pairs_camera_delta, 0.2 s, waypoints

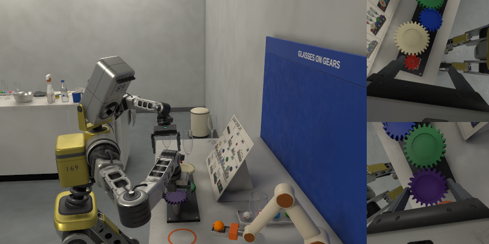R -29 289 1287, 9 77 64, 99 2 -16, 93. L -81 136 1598, 10 97 -20, -98 7 -16, 110. Base. Camera 769, -2 -95 -31

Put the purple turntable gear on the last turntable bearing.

R: position x=-1 y=+3 z=+1 grip=-10 | base forward=+0 left=+0 turn_left=+0.0
